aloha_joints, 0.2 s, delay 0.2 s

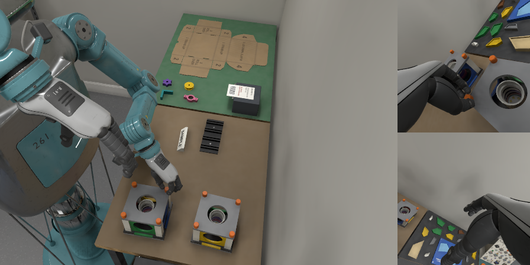R joints 120 31 -61 103 86 -115 68, 413 -138 592, 0 0 -100, 100 0 0, 96, tips 15 -12 123, 21 106 124, 4 106 125. L joints 29 27 -55 124 8 -88 53, 399 82 130, 1 -1 -100, -99 17 -2, 13, tips 15 -32 124, 21 -59 126, 3 -60 126. Torso joints 389. Base. Camera 663 -356 997, -23 61 -76, 92 39 3
[0.505, 0.479, -0.967, 2.160, 0.133, -1.544, 0.921, 0.13, 0.015, -0.032, 0.124, 0.021, -0.059, 0.126, 0.003, -0.060, 0.126, 2.100, 0.549, -1.057, 1.793, 1.497, -2.008, 1.185, 1.00, 0.015, -0.012, 0.123, 0.021, 0.106, 0.124, 0.004, 0.106, 0.125, 0.389, 0.000, 0.000, 0.000]

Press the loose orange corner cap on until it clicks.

[0.522, 0.473, -0.953, 2.186, 0.153, -1.584, 0.914, 0.20, 0.015, -0.030, 0.124, 0.021, -0.063, 0.126, 0.003, -0.064, 0.126, 2.100, 0.549, -1.057, 1.793, 1.497, -2.008, 1.185, 1.00, 0.015, -0.012, 0.123, 0.021, 0.106, 0.124, 0.004, 0.106, 0.125, 0.389, 0.000, 0.000, 0.000]
